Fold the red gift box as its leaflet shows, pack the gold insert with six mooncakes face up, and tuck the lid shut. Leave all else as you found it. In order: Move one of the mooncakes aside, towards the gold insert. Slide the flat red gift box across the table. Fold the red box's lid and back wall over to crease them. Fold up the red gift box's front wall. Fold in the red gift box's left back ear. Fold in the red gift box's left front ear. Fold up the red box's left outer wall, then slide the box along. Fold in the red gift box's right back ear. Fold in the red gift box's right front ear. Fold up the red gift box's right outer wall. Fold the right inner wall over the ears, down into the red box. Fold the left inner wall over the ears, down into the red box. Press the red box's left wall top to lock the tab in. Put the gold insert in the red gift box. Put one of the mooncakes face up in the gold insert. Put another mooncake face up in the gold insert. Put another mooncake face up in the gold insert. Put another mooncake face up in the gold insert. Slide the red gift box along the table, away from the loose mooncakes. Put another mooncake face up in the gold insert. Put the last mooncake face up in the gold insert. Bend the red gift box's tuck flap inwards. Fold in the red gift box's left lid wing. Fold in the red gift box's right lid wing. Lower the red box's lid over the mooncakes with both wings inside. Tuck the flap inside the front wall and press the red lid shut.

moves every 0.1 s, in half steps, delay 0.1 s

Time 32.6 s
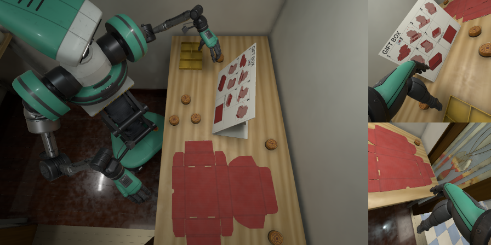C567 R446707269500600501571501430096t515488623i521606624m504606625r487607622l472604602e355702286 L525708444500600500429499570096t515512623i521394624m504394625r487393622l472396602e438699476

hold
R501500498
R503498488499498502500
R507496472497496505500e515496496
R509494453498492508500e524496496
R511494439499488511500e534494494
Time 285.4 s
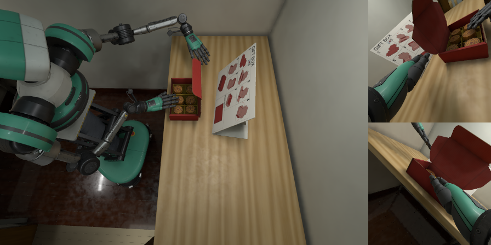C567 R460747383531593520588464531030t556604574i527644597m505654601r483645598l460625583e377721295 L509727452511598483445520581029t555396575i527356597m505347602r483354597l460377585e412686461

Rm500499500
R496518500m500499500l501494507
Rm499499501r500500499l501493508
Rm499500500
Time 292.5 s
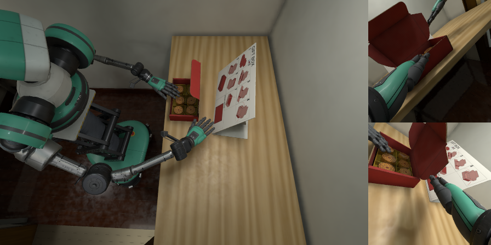C567 R507728329512598516560479577028t556604574i527644597m504650607r482645598l460623585e410688273 L462747399529593477415536539029t555396575i527357597m505346602r482357599l460376583e349709450

Lm500500499r500499500l500504504
Lm499500500r500501502l500505505
R502502501 Lr500500501l500505506
Lm500500501l500503503
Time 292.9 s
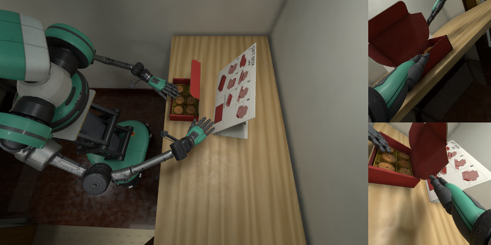C567 R507728329513598516560479577028t556604574i527644597m504650607r482645598l460623585e410688273 L462747399529593477415536539029t555396575i527357597m504346601r482356598l460377584e349709450

Ll500503503
Ll501504505
Lm500503503
hold
R492498507
R481496513500498500500 L496516503r501500500
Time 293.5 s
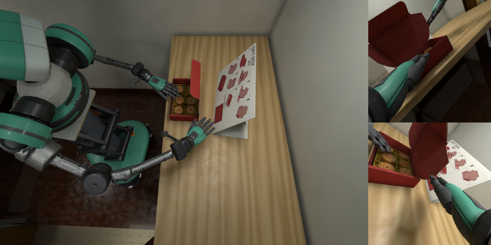C567 R507728329513598516560479577028t556604574i527644597m504650607r482645598l460623585e410688273 L462747399529593477415536539029t555396575i527357597m504347602r482355597l460377584e349709450

R464500516500500500500 Ll500504505
R450502516500504500500
R440508518500512500500 L496516500
R439512522500520500500 Lm501500500l500505506
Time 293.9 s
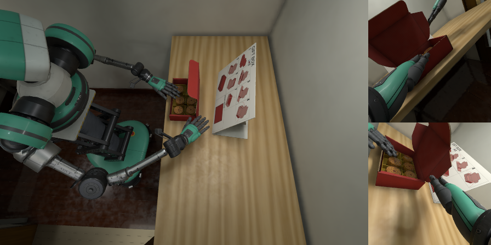C567 R499728332513598516561479576028t556604574i525644597m504650607r482645598l460623585e406691269 L462747399529593478415536539029t555396575i527357597m504347602r483355597l460376584e349709450

R448510526500524500500 Lr500500501
R460504528499526502500i503499500 Ll501506507
R468498529499526502500i503499501e485512495 Lm500499500
R470496530498526499500i504500500 Lr499501501
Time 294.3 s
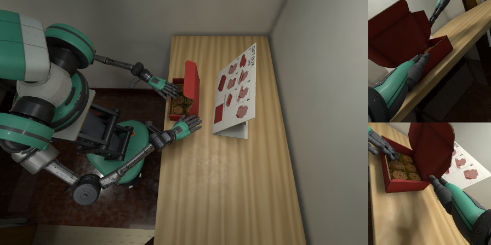C567 R490729336515598514574479564028t556604574i525643597m504650607r482645598l460623585e399696263 L462747399530593478416536539029t555396575i527357597m505347602r483353595l460377585e349709450

R470488530498524499500i504499501 Lm499500500r499502502
R468476534500524500500i504500500 Lm499500499r499503503
R470466535500522500500
R472466540498520499500i504501499 Lm500500499r500502502
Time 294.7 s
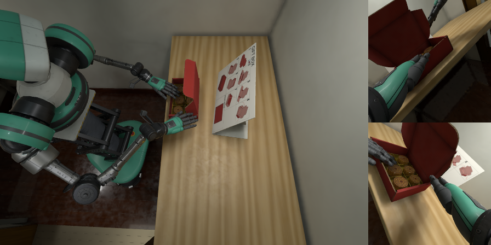C567 R483726341517598511584480550027t556604574i525642598m504650607r482645598l460623585e397699264 L462747399530593478416537539029t555396575i527357597m504346602r482355597l460379588e349709450

R482468547498518499500 Lm500501501r500501500l500503503
R492474554498516499500i505502497
R501480554501510498500i506503496 Lm500500501
R507488550499506497500i507504496 Lr499501499l500502502
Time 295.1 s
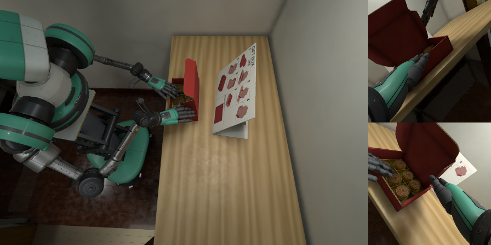C567 R480720349518598508591480537026t556604574i524640600m504650607r482645598l460623585e398701270 L462747399531593478416537539029t555396575i527357597m504347602r482355598l460380589e349709449

R512492544498504499500i507503497 Lr499501499l500501501
R515492538498504499500i506503497 Lr500501499l500501501
R506498507500500500500i504501498 Lr500501499l501500500
R491508463500492500500i502501498 Lr500500498l500499500
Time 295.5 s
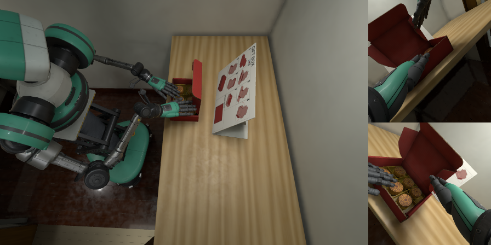C567 R482719357519598507592479534028t556604574i530644596m504650607r482645598l460623585e403701278 L462747399530593478416537539029t555396575i527357597m504346602r482354597l460379587e349709450

R491516427500486500500i501498501e467492429 Lr499500498
R499520418500482500500i501503496 Lr499499497l500501500
R509516440499486502500i500504494 Lr499499497l500502502
R507510472i496501498 Lr499499496
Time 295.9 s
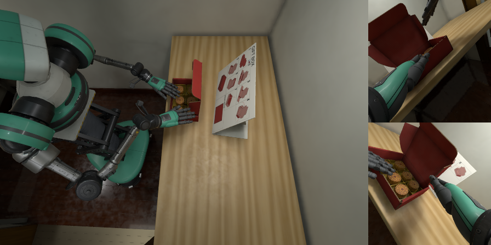C567 R480721344519598509588479542027t556604574i531642598m504650607r482645598l460623585e397700268 L462747399530593478415536539029t555396575i527357597m504346602r482352594l460377585e349709450

Ri496500499 Lm500499499r500499497l500501502
Ri497500500 L496516503r500499496l500502502
Ri499500499 Lm500500499r501502503l500503504
Lr501504506l500504504
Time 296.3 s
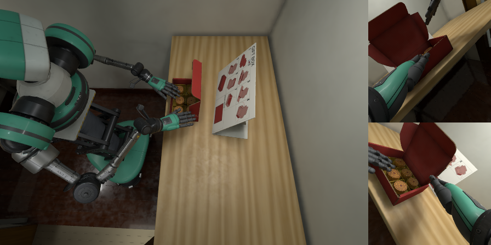C567 R481722342518598509588480543027t556604574i527641601m504650607r482645598l460623585e396699265 L462747399529593477415536539030t555396575i527357597m504344599r482351590l460376583e349709450

R502500501i500500499 Lm500502501r501504507l500504504
Ri500504495 Lm500502502l500504505
Lm500501502l500502503
Ll500503504e497508488
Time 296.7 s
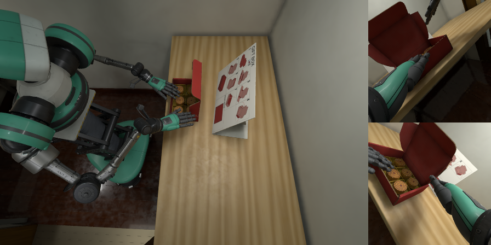C567 R481722342518598509588480543026t556604574i526639602m504650607r482645598l460623585e396699265 L462747399529593478415536539029t555396575i527357597m504346601r482353595l460376583e349709450

Lr500502502l500504505e492518470
Ll500505506e489522457
Lr500502503l500505506
Lm500501501r500502502
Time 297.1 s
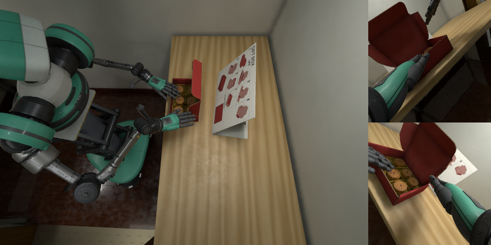C567 R481722342518598509588480543026t556604574i526640601m504650607r482645598l460623585e396700265 L462747399529593478415536539029t555396575i527357597m504346601r483355597l460376584e348712445

Lm500501501l500505506
hold
Ri501503496
hold
R501500498498498499500 Lr500499499
R504498469490492493500 L496498500
R511494430481484484500 L496472498e502506492
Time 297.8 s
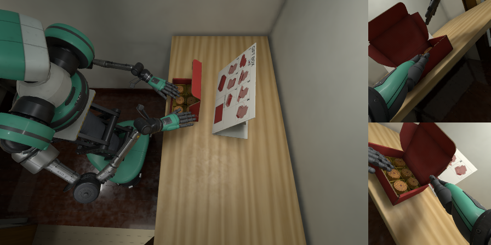C567 R481722342518598509588480544026t556604574i526640601m504650607r482645598l460623585e396699265 L462747399529593478415536539029t555396575i527357597m504347602r483356598l460376584e348712444

R528488409476480480500i500503496 L498452495497498507500e506506492
R544482417475478479500 L500438496e508504497
R566478454473478478500 L509446527504502497500l500498497e516490527
R586476497473478478500 L520464569512508494500l500497496e520476556
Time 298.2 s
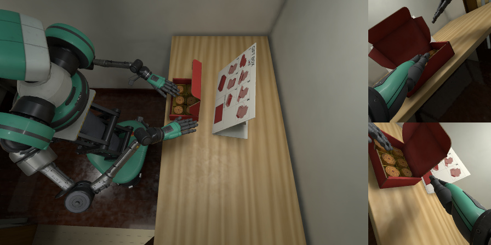C567 R486720327530595498578477557026t556604574i526640601m504650607r482645598l460623585e393694256 L461739398527594477414534538029t555396575i527357597m504347602r483356598l460381590e348713443

R597474528473476478500 L529478598515512492500l500496496e524462571
R596474537473478478500 L532480604517514493500e524458567
R566482525481484484500 L532480601517514493500l500499499
R530490512 L530478601517512493500
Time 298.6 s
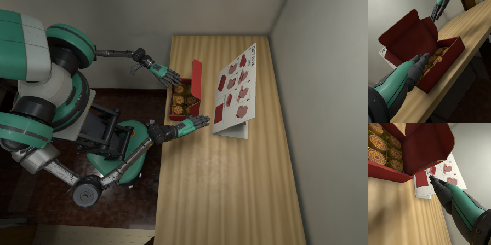C567 R505715328545588486565479573026t556604574i526640601m504650607r482645598l460623585e405688263 L466733415530594483419534547029t555396575i527357597m504347602r483356598l460377585e352707454

L530478601518512491500
R498498499501500498500 L530478601518512491500l500501500
L534478600518514491500l500501500
R500500500 L540476597517512493500l500501501
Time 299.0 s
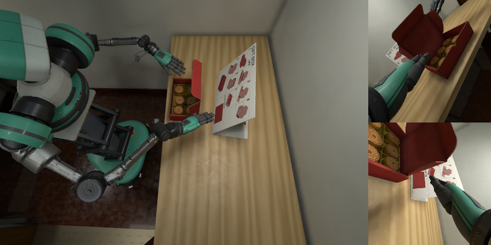C567 R509714329548586485562479576026t556604574i526640601m504650607r482645598l460623585e407687265 L472729435534594492425532558029t555396575i527357597m504347602r483356598l460379588e357700463

L555472584518512491500l499496495
L572470567518512491500
L587466541518514491500
L595466519517514493500
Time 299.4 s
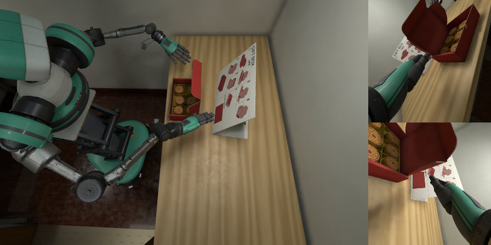C567 R509714330548586485562479576026t556604574i526640601m504650607r482645598l460623585e407687265 L483724452539592499433530568029t555396575i527357597m504347602r483356598l460380588e368695469

L597466491518512491500l500501501
L598470471518512491500
L593472458518512491500l500498497
L592474455516512490500
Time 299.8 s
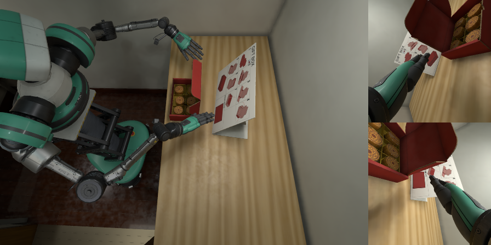C567 R509714330548586485562479576026t556604574i526640601m504650607r482645598l460623585e407687265 L503717453544589506441524577029t555396575i527357597m504347602r483356598l461381590e387688472

L566482465512508493500
L530492479
L504500491501502498500
hold
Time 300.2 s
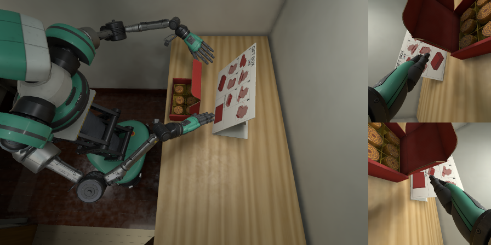C567 R509714329548586485562479576026t556604574i526640601m504650607r482645598l460623585e407687265 L516713447548587511447519582029t555396575i527357597m504347602r483356598l461380589e400686468

hold
hold
hold
L499498497
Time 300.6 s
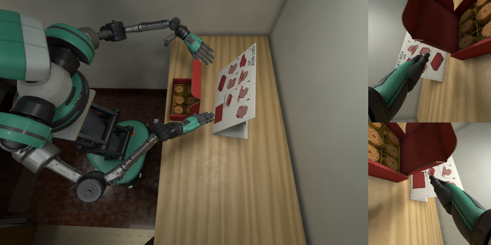C567 R509714330548586485562479576026t556604574i526640601m504650607r482645598l460623585e407687265 L516714446549587510447520583029t555396575i527357597m504347602r483356598l461380589e400686468

hold
R499500497
L498500499
hold
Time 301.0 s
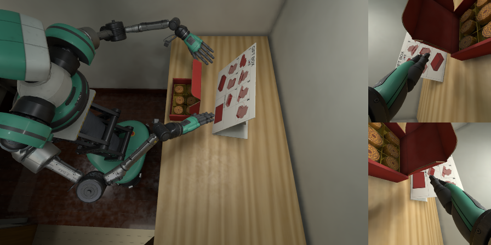C567 R509714329548586485562479576026t556604574i526640601m504650607r482645598l460623585e407687265 L516713446549587510447520583029t555396575i527357597m504347602r483356598l461380589e400686468

hold
R498498523 L494498480
R496500547 L490498460
R495500562 L487498447499500497500
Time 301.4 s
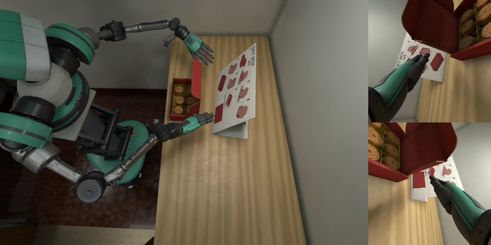C567 R509714330548586485562479576026t556604574i526640601m504650607r482645598l460623585e407687266 L516713445549587510447520583029t555396575i527357597m504347602r483356598l461380589e399687468

R491502556500502500500 L483500452
R470508539 L464508468
R446518521 L446516488t502500499
R435530507 L436528499
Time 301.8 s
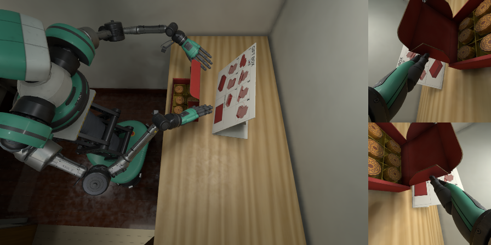C567 R506714341548586484562479575026t555604575i526640601m504650607r482645598l460623585e409689271 L512714436550586510447521582029t554396575i527357597m504347602r483356598l461380589e396687469

R438538504 L437538501
R445548503499498502500 L446548501t503501499
R454556503499494502500t502500499i502503495 L455556501502504501500i503500500
R471568500499482502500i503503495 L471568504502516501500t502500499i503500501
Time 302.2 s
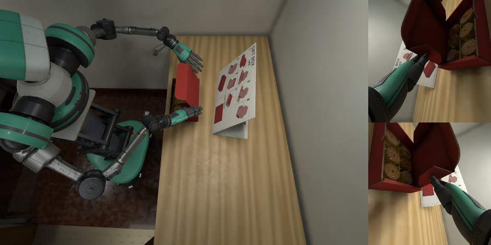C567 R495721342548586485562479575026t555604575i524641601m504650607r482645598l460623585e402695267 L500720436550586509447522582029t555396574i525357597m504347602r483356598l461380589e384687473

R486574496497472501500i504503495e484498477 L488574507502528501500i504500501
R495556496497478501500i505503495e495492482 L497554505502522501500
R499528497i506502496 L501524503502510501500i503503503
Ri506501496 Lt499500500i502504504
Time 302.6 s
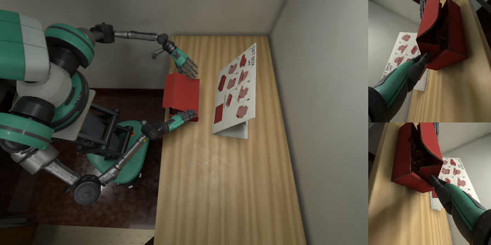C567 R491733341550586491552478583028t557603574i524643597m504650606r482645598l460623585e398696263 L496732437551586503459522588031t558397574i527355595m504347602r483356598l461380589e382692470

Li502503503
Ri505499498 Lt497499500i502502502
Ri504497500 L505494513t498499499
Ri504498500 L512480535i501503503
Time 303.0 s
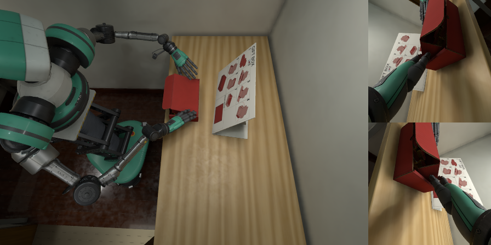C567 R491734341550586492551478583029t557603574i527645593m504650606r482645598l460623585e398696263 L496733437551586502460521589031t558397574i527355595m504347602r483356598l461380588e382692470

Rt498501499i504499500 L513462542497498507500t498499499
Ri504500501 L512444526491494520500t499499500i499500501
Rt497501500i503499502 L505442498485490533500t499500501i498499499
Ri503499503 L502452472483490536500
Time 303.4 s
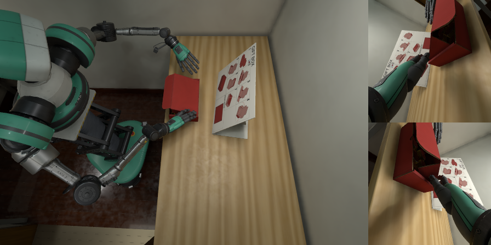C567 R491734341550586492551478583028t556604574i527645592m504650606r482645598l460623585e398696263 L498727443546589501457521588029t556396573i528357598m504347602r483356598l461380588e385689472

L497474454483490536500
Ri503498503 L498494444483490536500i500501500
Ri503498503 L499508442483490536500i500497496
Ri503498504 L499516442483490536500
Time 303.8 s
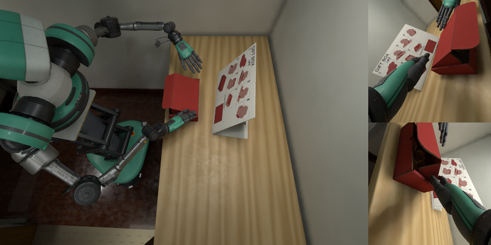C567 R491733341550586492551478583029t555604574i527645593m504650606r482645598l460623585e398696263 L497721435523597493446519582027t555396574i526360601m504347602r483356598l461379588e394684472

L497518441481490535500
L497518441481490535500
Ri503495506 L497520441481490535500
L498520444483490536500i500501500
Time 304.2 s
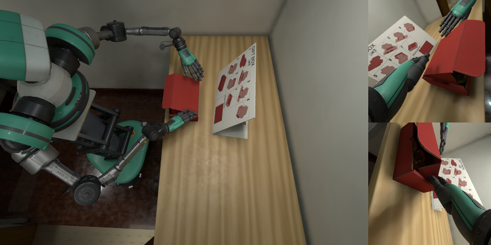C567 R491733341550586492551478583029t555604575i527646594m504650606r482645598l460623585e398696263 L496724422499598481436514576028t555396574i526359600m504347602r483356598l461379588e402687467

Ri502495506 L499528446484490534500i501498497
L499538451485492531500i501497496
L499546464489494523500
L501542483
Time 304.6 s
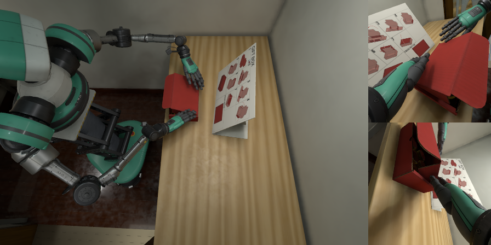C567 R491733341550586492551478583029t555604575i527645595m504650606r482645598l460623585e398696263 L495729411477593470429506570027t555396574i526360602m504347602r483356598l461379588e408691460

Rt500501499 L504536495
R500504500 L504534500l500501500
R502498487 L502530501500500500500i499498496
R507484466t501500499i503495505 Li498502502l499497497
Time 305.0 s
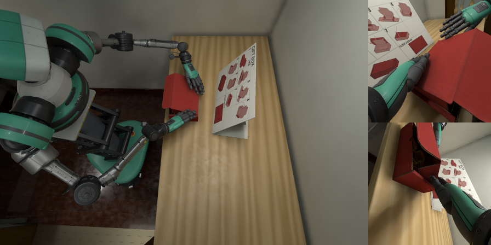C567 R491733341550586492551478583028t555604575i527645596m504650606r482645598l460623585e398696263 L495736408474590466428505569029t555396574i528357598m504347602r483356598l461380589e410694456

R486480460500504504500t501500499 Li496500499l499496495
R440482478508510506500i501496504 Ll499496495
R397492502513514506500i498501499 L496512500t499499500i495503502
R381494512514516507500t500500501i498503497 Li495501500l500501500
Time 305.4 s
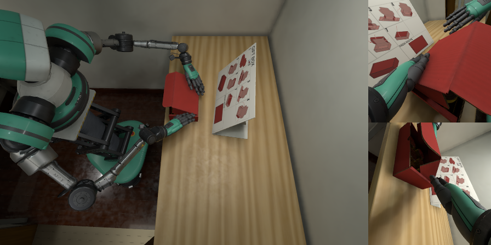C567 R486730336548587492554477581026t556604574i529640601m504650606r482645598l460623585e394695257 L496738408475590465428507569030t555396574i530355596m504347602r483356598l461379588e410695456

R382494515516516508500i498504496 Lt500499500i494503502
R383492518515516510500 Li495501499
R387492528515518510500t501499500 Lt498499500i495503502l499496495
R392490542515518510500t499500500e450532512 Lt494498501i496502499l499495494
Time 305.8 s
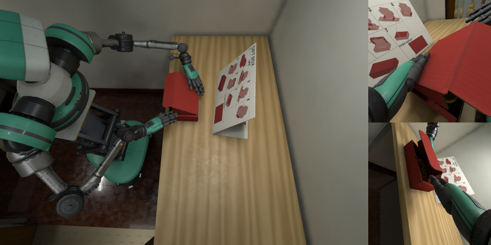C567 R462729339543590497563472572028t556604574i527643597m504650606r482645598l460623585e380701252 L495738408475590465428506569030t557396574i527355595m504347602r483356598l461381590e410695456

R398488560516516508500t499500500e463542531 Lt498500501i498501498l499496494
R408486573516516508500t500501500e473550552 Lt496499501i499500498l499497495
R425486588516516508500 Lt499500500i500501501l500498495
R446484600516516508500 Lt501501500i501502503
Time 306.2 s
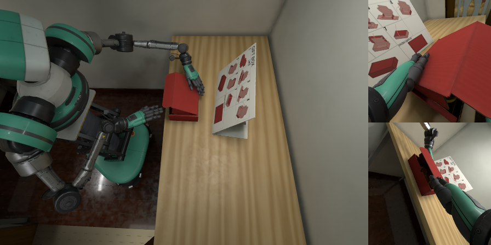C567 R442727349538592503573468561028t556604574i527644597m504650606r482645598l460623585e371709258 L495738408474590466428505569029t554395574i524355591m504347602r483356598l460378587e410695455

R476486611516516508500 Lt502501501l500499497
R508488613516516508500t500500501 Li501502504l500501501
R535490612514516507500t499500500e543524624 Li501503505l500500501
R550492608514516507500t501500500e545508619 Lt501501501i501503505l500500502
